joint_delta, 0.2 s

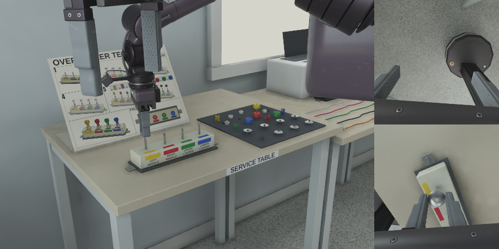R joints 96 9 -116 68 -68 14 109, 558 -51 952, 0 0 -100, 68 -74 1, 26. L joints 28 138 -11 131 -77 47 120, 286 394 1220, 0 0 -100, 0 -100 0, 110. Torso joints 809. Base. Camera 37 742 1308, 42 -84 -34, -90 -43 -3

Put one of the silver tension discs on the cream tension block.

R495499498496504498498474 B500500500
